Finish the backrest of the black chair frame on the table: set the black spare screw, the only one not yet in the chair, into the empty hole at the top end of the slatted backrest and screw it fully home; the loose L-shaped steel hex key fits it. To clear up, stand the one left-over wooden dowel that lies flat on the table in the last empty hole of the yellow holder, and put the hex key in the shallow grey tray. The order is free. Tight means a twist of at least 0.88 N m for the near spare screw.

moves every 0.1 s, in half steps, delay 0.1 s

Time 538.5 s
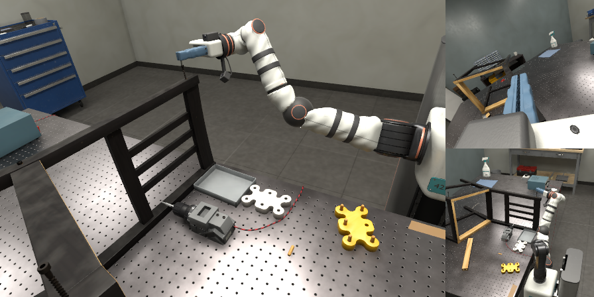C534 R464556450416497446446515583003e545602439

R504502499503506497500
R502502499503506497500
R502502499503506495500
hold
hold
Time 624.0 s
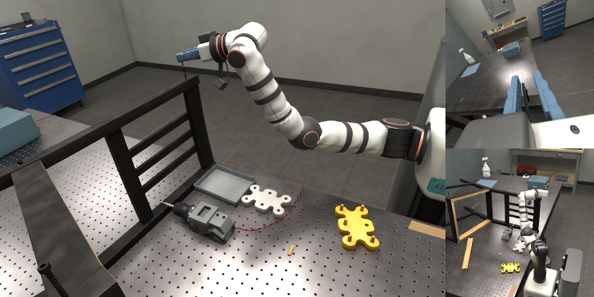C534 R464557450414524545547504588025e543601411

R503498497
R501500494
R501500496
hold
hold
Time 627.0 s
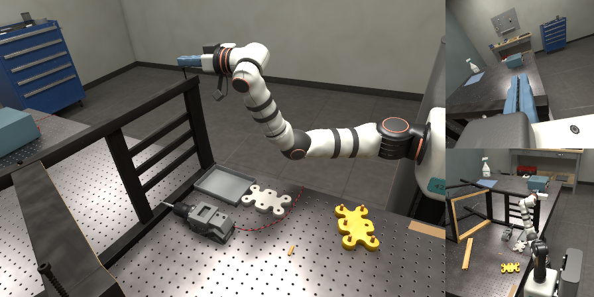C534 R464560450412507546546504588003e540617421

R500502502491500484500
R498502501490500483500
R500502502491500484500
R500500500
R502500500499500498500
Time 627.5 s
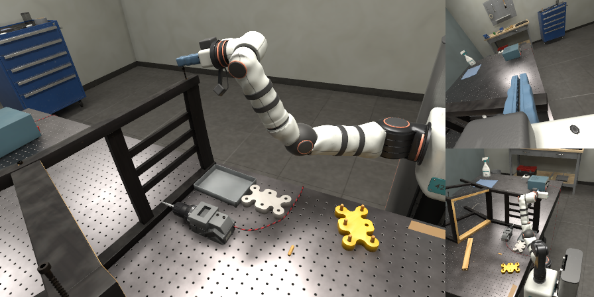C534 R464560451413522545547503588003e542606413

hold
hold
R502486500501496502500
R500470500501490504500
R500464500497470505500
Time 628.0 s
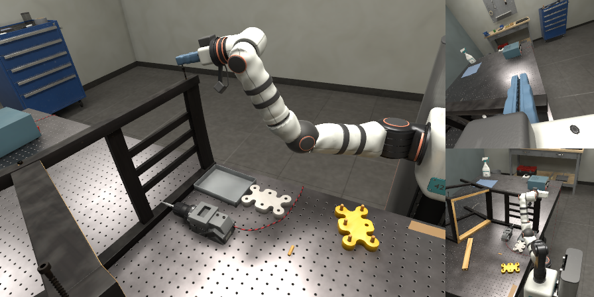C534 R463559451412522543544503589003e542605413

R500466498494454507500
R502476500497466505500
hold
hold
hold
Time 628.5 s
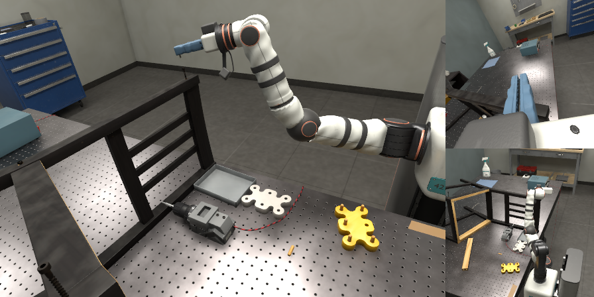C534 R463553451404519520522507597003e543598415

hold
hold
hold
R502500500
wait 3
R504502499
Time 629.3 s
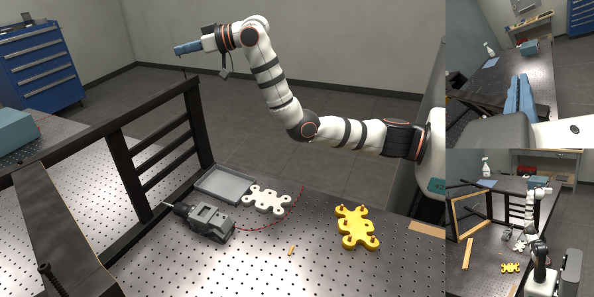C534 R463553451404519520522507597003e543598416

R504514499e499516504
R502526499e501526502
R500528498e502526500
R502516499e501514502
hold
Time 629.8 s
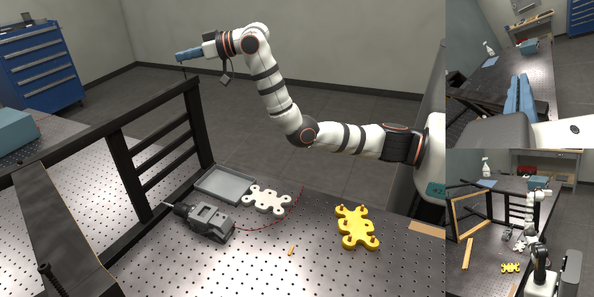C534 R463559451404520520522507597003e543604416

hold
hold
hold
R505500497498484501500
R506500493495466503500
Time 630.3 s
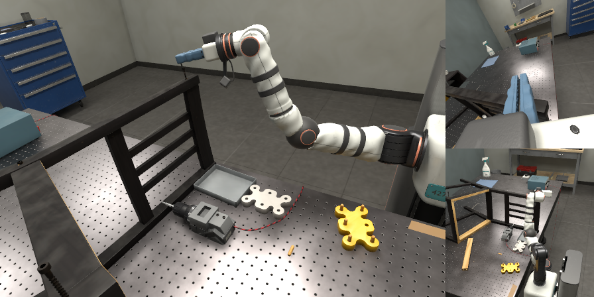C534 R463559451404520519520507598003e543604416

R505498495492440508500
R505498495489420512500
R509496498490430516500
R509494498490454516500
R507496496491468514500
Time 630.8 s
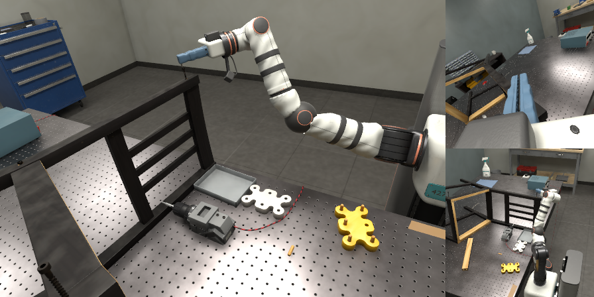C534 R464558450408508461462514591003e545599431

R505498495491472512500
R504498499491472512500
R504498501489474512500
R506500499491478510500
R505504497497490505500
